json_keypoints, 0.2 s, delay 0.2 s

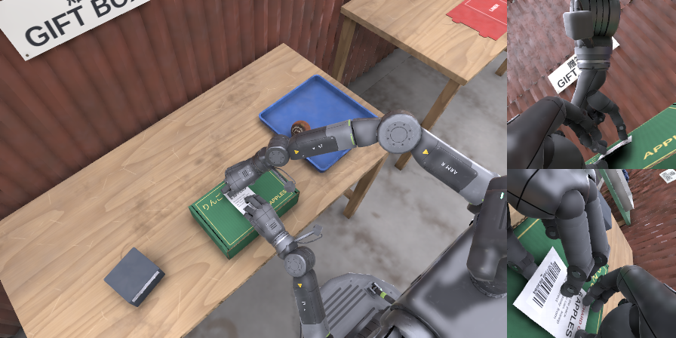R 611 161 902, 37 3 -93, 8 99 7, 30, tips 15 24 124, 24 69 126, 6 69 125, -10 40 66, -21 39 59. L 528 163 914, 85 1 -53, -53 0 -85, 23, tips 15 -25 124, 24 -63 125, 6 -63 125, -10 -40 64, -21 -39 58. Camera 177 418 1855, 41 -31 -86, -64 -77 -2
{"right": {"points": [565.9, 157.3, 1013.3, 608.8, 136.6, 900.4, 612.6, 186.0, 903.7], "thumb": [15.4, 24.2, 124.4], "index": [23.9, 68.8, 125.6], "middle": [6.3, 68.9, 125.3], "ring": [-9.8, 40.2, 66.2], "little": [-21.0, 39.3, 59.2]}, "left": {"points": [426.6, 161.5, 977.0, 517.0, 162.5, 895.2, 539.9, 162.5, 931.8], "thumb": [15.3, -24.9, 124.2], "index": [23.9, -62.9, 125.3], "middle": [6.2, -63.3, 125.4], "ring": [-9.8, -40.4, 64.4], "little": [-21.3, -39.2, 58.2]}}

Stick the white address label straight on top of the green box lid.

{"right": {"points": [565.6, 156.8, 1009.0, 608.4, 135.4, 896.1, 612.1, 185.4, 899.2], "thumb": [16.5, 24.1, 124.4], "index": [23.5, 69.3, 126.1], "middle": [6.3, 69.1, 125.4], "ring": [-9.9, 40.1, 66.9], "little": [-21.4, 39.3, 58.9]}, "left": {"points": [422.3, 160.9, 976.7, 513.3, 161.9, 895.9, 534.8, 161.9, 930.3], "thumb": [14.1, -28.2, 124.2], "index": [23.9, -62.2, 125.5], "middle": [6.2, -63.0, 125.5], "ring": [-9.8, -40.3, 65.9], "little": [-21.3, -39.0, 59.7]}}
